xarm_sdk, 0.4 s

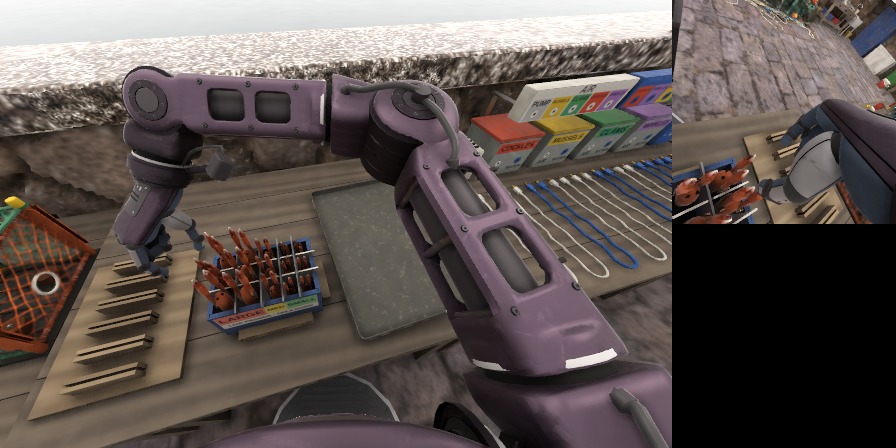R 308 222 238, -3 -4 -100, -77 64 0, 27, tips 13 12 105, 13 67 106, 6 37 62, -8 33 55, -18 32 50. Base. Head -1 50. Camera 128 -2 521, 64 -2 -77, -3 -100 0
arm.set_servo_cartesian([308.0, 222.0, 238.5, -179.9, -2.7, -129.8])
arm.set_gripper_position(286)
arm.move_thumb(12.8, 12.1, 104.7)
arm.move_index(12.6, 66.6, 105.5)
arm.move_middle(5.7, 36.9, 62.2)
arm.move_ring(-7.8, 33.2, 55.0)
arm.move_little(-17.7, 32.5, 50.0)
base.move(0.0, 0.0, 0.0)
head.move(-1.5, 50.0)

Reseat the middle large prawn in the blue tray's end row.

arm.set_servo_cartesian([314.9, 221.7, 231.4, -179.2, -0.3, -148.4])
arm.set_gripper_position(288)
arm.move_thumb(12.9, 11.5, 104.8)
arm.move_index(12.6, 66.3, 105.6)
arm.move_middle(5.7, 36.9, 61.8)
arm.move_ring(-7.9, 33.6, 54.2)
arm.move_little(-17.3, 32.4, 49.8)
base.move(-0.2, 0.1, 0.0)
